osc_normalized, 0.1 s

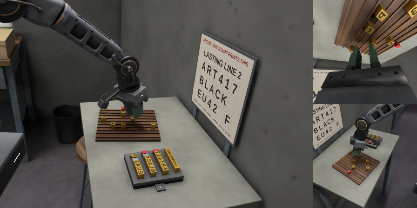R 524 253 934, 19 19 -96, -73 68 -1, 23. Camera 512 -533 1369, 9 89 -45, 99 -6 8

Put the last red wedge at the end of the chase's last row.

[-0.015, 0.064, 0.002, 0.007, -0.022, -0.115, 0.51]
